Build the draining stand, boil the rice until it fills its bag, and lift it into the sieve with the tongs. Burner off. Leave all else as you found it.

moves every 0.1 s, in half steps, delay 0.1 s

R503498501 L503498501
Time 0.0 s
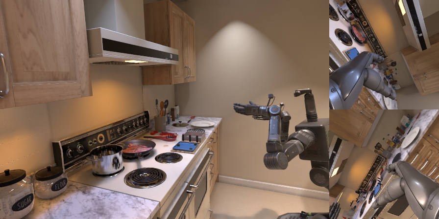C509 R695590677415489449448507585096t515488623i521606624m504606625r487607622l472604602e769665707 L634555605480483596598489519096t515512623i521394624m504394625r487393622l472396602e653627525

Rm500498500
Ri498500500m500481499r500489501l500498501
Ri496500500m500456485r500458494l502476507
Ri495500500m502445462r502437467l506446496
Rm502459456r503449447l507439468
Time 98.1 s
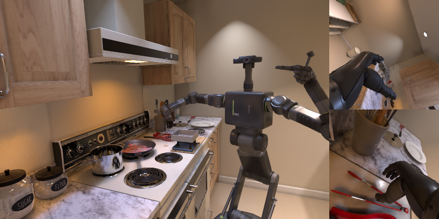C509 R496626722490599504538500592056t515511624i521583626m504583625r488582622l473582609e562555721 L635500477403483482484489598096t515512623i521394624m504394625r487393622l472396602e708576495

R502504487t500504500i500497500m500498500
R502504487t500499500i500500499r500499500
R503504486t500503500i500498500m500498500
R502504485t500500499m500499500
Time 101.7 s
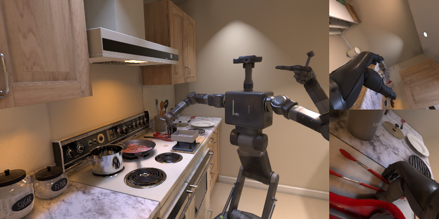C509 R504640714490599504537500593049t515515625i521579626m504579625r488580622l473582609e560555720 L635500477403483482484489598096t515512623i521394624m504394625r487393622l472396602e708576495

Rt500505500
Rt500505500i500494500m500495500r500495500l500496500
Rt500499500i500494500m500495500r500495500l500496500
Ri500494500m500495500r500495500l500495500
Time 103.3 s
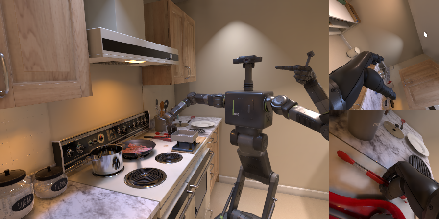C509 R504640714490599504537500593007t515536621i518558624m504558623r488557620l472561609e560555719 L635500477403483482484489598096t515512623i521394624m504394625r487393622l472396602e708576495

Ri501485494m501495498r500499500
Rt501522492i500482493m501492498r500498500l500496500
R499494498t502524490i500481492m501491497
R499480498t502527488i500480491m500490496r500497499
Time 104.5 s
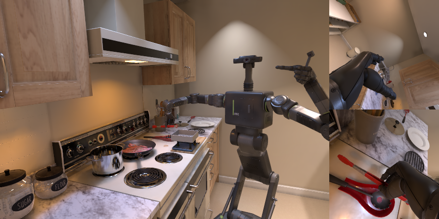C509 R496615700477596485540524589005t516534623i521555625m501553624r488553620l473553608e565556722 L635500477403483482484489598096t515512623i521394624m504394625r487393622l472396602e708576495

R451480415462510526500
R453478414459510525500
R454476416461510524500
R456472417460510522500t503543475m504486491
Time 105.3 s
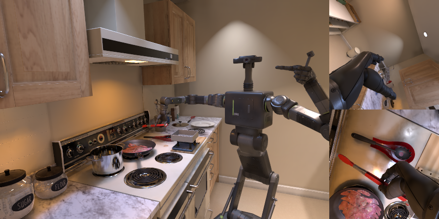C509 R476604665445562444534578553005t516534623i521555625m503554624r488553620l473552608e559558719 L635500476403483482484489598096t515512623i521394624m504394625r487393622l472396602e708576495

R465452423454510514500
R469450425455510511500
R472446426455510511500t502542475m502485490
R474442429454510509500
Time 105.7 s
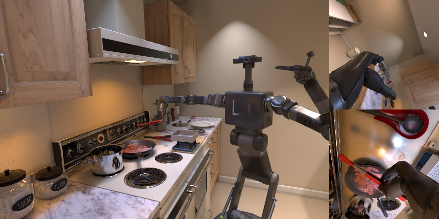C509 R469593649436537433530593522005t516534623i521555625m503554624r488553620l473552608e556559717 L635500476403483482484489598096t515512623i521394624m504394625r487393622l472396602e708576495

R476440430456510508500
R477438435455510506500
R478436436454510505500
R476436442455510504500
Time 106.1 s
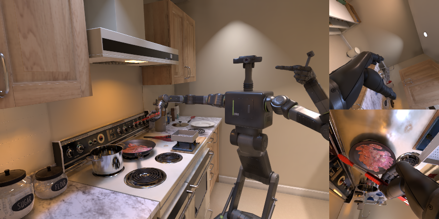C509 R463580635429511430526596489005t516534623i521555625m505554624r488553620l473552608e554558715 L635500476403483482484489598096t515512623i521394624m504394625r487393622l472396602e708576495

R476434445455512504500
R475436452455512504500t501542476
R477436455454512502500
R478438460454512502500
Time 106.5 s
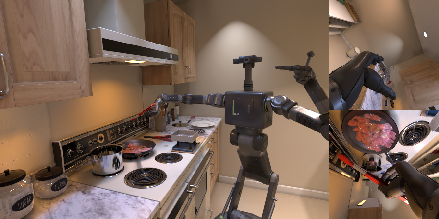C509 R458566624423488437522588457006t516534623i521555625m505554624r488553620l473552608e550557712 L635500476403483482484489598096t515512623i521394624m504394625r487393622l472396602e708576495

R478438464455512499500
R477438470455512499500
R477436474455512499500
R476436480454512497500
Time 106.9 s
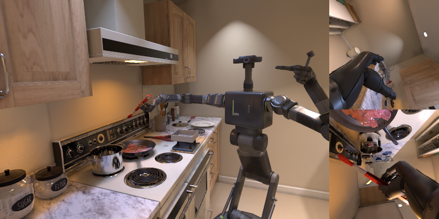C509 R453553618418470451517569429006t516534623i521555625m505554624r488553620l473552608e547555709 L635500476403483482484489598096t515512623i521394624m504394625r487393622l472396602e708576495

R478438483456512496500
R481450488465512496500
R486462492472510496500t500541477m501484490l501499500
R490466495477508497500
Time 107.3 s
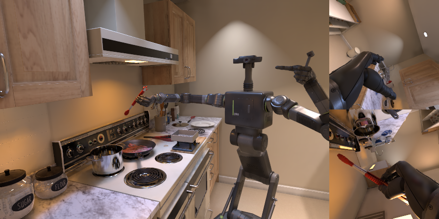C509 R448541616413462468512545412006t516534623i521555625m505554624r488553620l473553608e543553705 L635500476403483482484489598096t515512623i521394624m504394625r487393622l472396602e708576495

R490470495477508497500
R490474495479508496500m502483489e490508487 Le501500502
R491480496481506495500e490512487
R491482496484506496500e491514489 Le503498501
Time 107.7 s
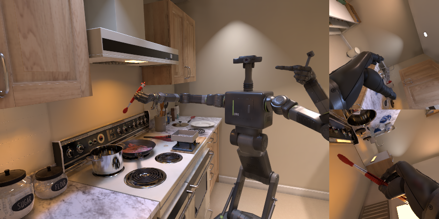C509 R445536615411460479508531405006t516534623i521555625m504554624r488553620l474552609e541553703 L635500476403483482484489598096t515512623i521394624m504394625r487393622l472396602e708576495

R491476496482508497500
R487476498475512494500
R482468497466516490500i498473485
R476470498462518488500
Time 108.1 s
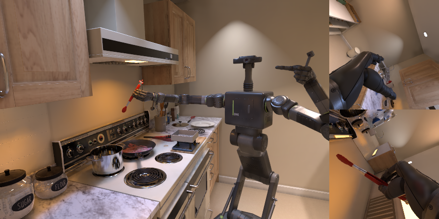C509 R442532615408462492503515401006t516534623i521555625m505554624r488553620l474552609e539555700 L635500476403483482484489598096t515512623i521394624m504394625r487393622l472396602e708576495

R475474501461520486500
R474484507464522482500
R475490508464524480500
R475496508466524479500
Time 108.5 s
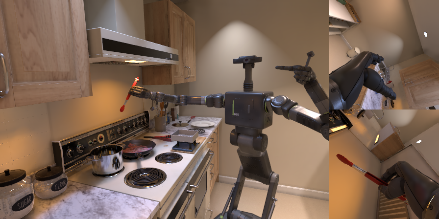C509 R436529617405474515488489401006t516534623i521555625m505554624r488553620l474552609e535557694 L635500476403483482484489598096t515512623i521394624m504394625r487393622l472396602e708576495

R477502509468524478500
R482508509470524474500
R487514506472524473500
R494518501475524471500
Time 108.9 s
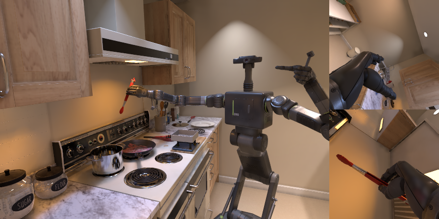C509 R431531620406497535467471410006t516534623i521555625m505554624r488553620l474552609e530557687 L635500476403483482484489598096t515512623i521394624m504394625r487393622l472396602e708576495

R501522497479524466500
R508528493482524462500
R514534489486522462500
R519540486490520460500
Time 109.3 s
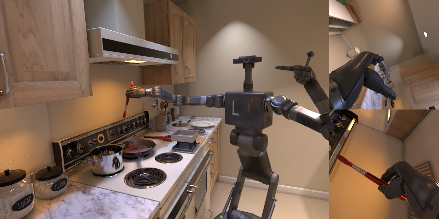C509 R432538620416525549445470422006t516534623i521555625m505554624r488553620l474552609e527556678 L635500476403483482484489598096t515512623i521394624m504394625r487393622l472396602e708576495

R525544483493518458500
R530544480495516456500
R531548479496516455500
R531548479497516457500
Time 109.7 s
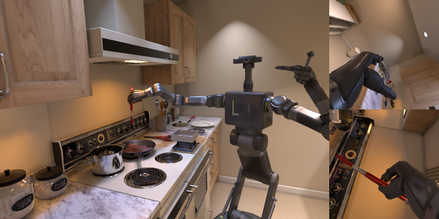C509 R437549616435551556429486431006t516534623i521555625m505554624r488553620l474552609e524555669 L635500476403483482484489598096t515512623i521394624m504394625r487393622l472396602e708576495

R531550479497516457500i498474486m500482488r500497499l500498499
R528544481497512460500
R524536485498510466500
R515520491499508479500
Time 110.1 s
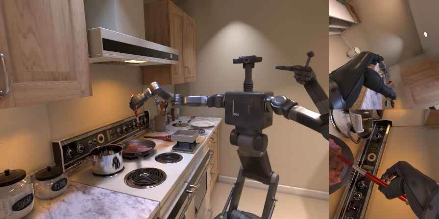C509 R444560612458568561422507438006t516533623i521555625m504553623r487553620l473551608e522554659 L635500476403483482484489598096t515512623i521394624m504394625r487393622l472396602e708576495

R510508497499504491500
hold
hold
hold
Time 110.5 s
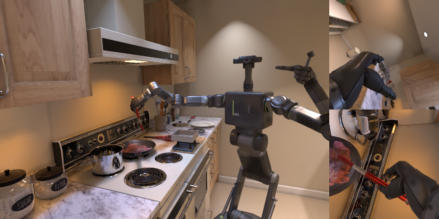C509 R446562611464570562421512440006t516533623i521555625m504553623r487553620l473551608e522553655 L635500476403483482484489598096t515512623i521394624m504394625r487393622l472396602e708576495

hold
hold
R502496503
hold
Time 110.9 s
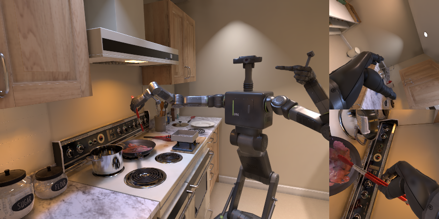C509 R446562611464570562421512440006t516533623i521555625m504553623r487553620l473551608e522553655 L635500476403483482484489598096t515512623i521394624m504394625r487393622l472396602e708576495

hold
R502498503
hold
hold
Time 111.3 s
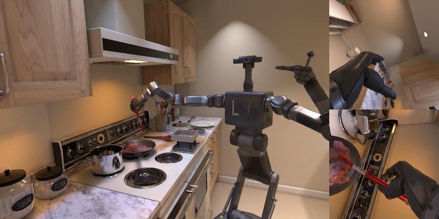C509 R446562611464570562421512440006t516533623i521555625m504553623r487553620l473551608e522553655 L635500476403483482484489598096t515512623i521394624m504394625r487393622l472396602e708576495

hold
B503502499
B508507496
B513511493
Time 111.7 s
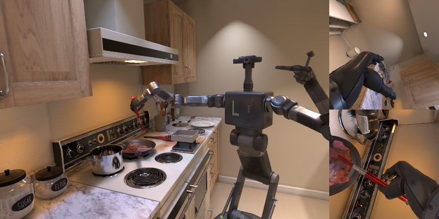C509 R446562612464570562421512440006t516533623i521555625m504553623r487553620l473551608e522553655 L635500476403483482484489598096t515512623i521394624m504394625r487393622l472396602e708576494

B518515491
B524520489
B528524486
B533527484
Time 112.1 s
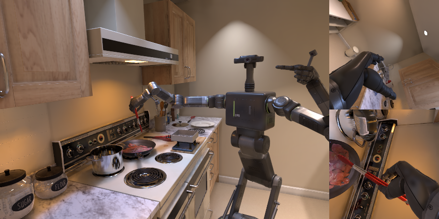C509 R444562606466570563419512443006t516533623i521555625m504553623r487553620l473551608e522553648 L629500465403483485487489598096t515512623i521394624m504394625r487393622l472396602e704576483

B537530482
B540533480
B543535478
B548538476
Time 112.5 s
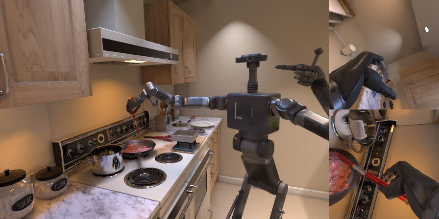C509 R441562596470570564416512448006t516533623i521555625m504553623r487553620l473551608e521553635 L618500444402483491492489599096t515512623i521394624m504394625r487393622l472396602e694576460

B550540476
B552542474
Rr501496499 B554544473
B555544473
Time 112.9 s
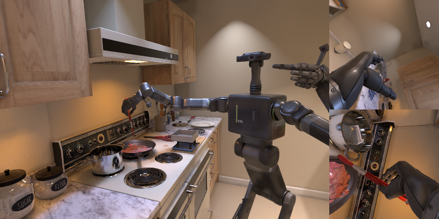C509 R436562584475570567412512454006t516533623i521555625m504553623r487553620l473551608e519553616 L600500418402483498500489599096t515512623i521394624m504394625r487393622l472396602e678576429

B557546472
B556545472
B557546472
B555544473
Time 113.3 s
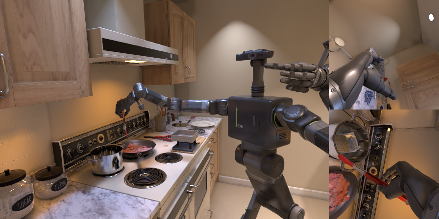C509 R430562570481570569408512462006t516533623i521555625m504553623r488552621l473551608e515553596 L579500391402483507509489599096t515512623i521394624m504394625r487393622l472396602e657576395

B553543474
B552543474
B550540475
B547538477
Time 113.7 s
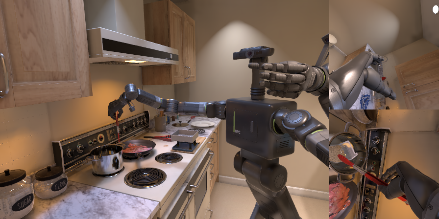C509 R422562557486570570406512469006t516533623i521555625m504553623r488552621l473551608e510553576 L557500367403483514517489598096t515512623i521394624m504394625r487393622l472396602e635576365

B544535479
B540533480
B537530481
B532527483
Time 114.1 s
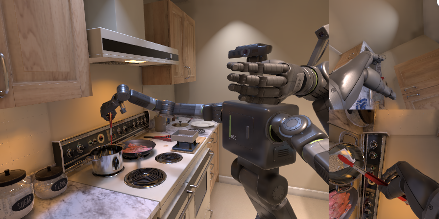C509 R415562548491570571404512476006t516533623i521555625m504553623r488552621l473551608e504553561 L537500349404483521523489597096t515512623i521394624m504394625r487393622l472396602e615576341

B529524486
B524520488
B519515491
B513511493
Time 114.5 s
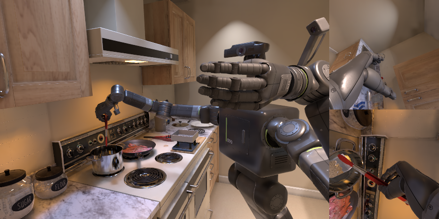C509 R411562542494570571403512480006t516533623i521555625m504553623r488552621l473551608e499553551 L524500338405483525527489596096t515512623i521394624m504394625r487393622l472396602e600576326

B508507496
hold
Ri498475486r500495498
hold
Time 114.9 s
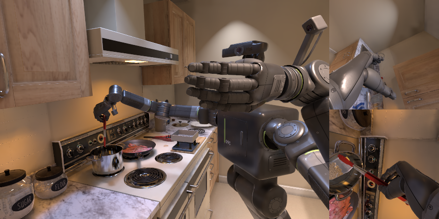C509 R410562541495570571403512481006t516533623i521555625m504553623r488552621l473551608e498553548 L521500336405483526528489595096t515512623i521394624m504394625r487393622l472396602e596576322

hold
hold
hold
R502496499
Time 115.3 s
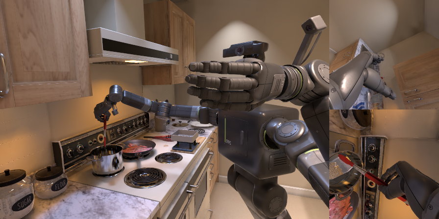C509 R410563541495570571403512481006t516533623i521555625m504553623r487552621l473551608e498553547 L521500337405483526528489595096t515512623i521394624m504394625r487393622l472396602e596576322

hold
hold
hold
hold
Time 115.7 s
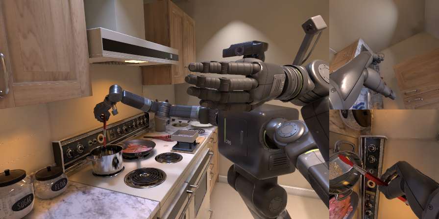C509 R410562541495570571403512481006t516533623i521555625m504553623r487552621l473551608e498553547 L522500337405483526528489595096t515512623i521394624m504394625r487393622l472396602e596576322

hold
hold
hold
hold
